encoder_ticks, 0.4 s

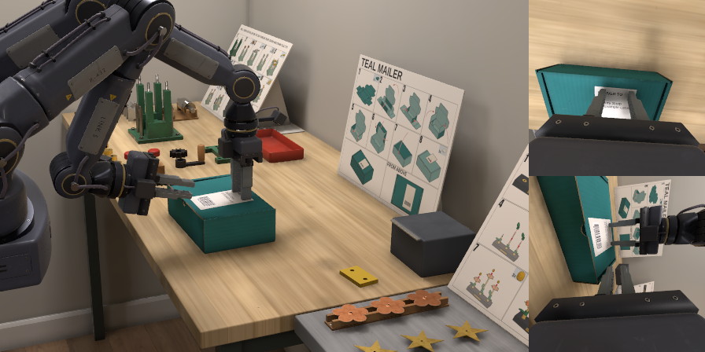R joints -24 68 3 137 31 -99 -100, 436 -73 124, 97 -1 -26, 26 0 97, 12. L joints -39 73 -35 62 17 60 14, 572 -22 84, -1 0 -100, -1 -100 0, 40. Torso joints 569. Base. Camera -15 -1427 640, 39 86 -33, 91 -41 0
1775,2822,2080,3612,2400,917,909,12,1604,2873,1652,2749,2244,2731,2206,40,569,0,0,2048

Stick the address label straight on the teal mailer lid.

1876,2692,1903,3712,2170,958,956,12,1550,2814,1655,2888,2241,2666,2210,40,569,0,0,2048
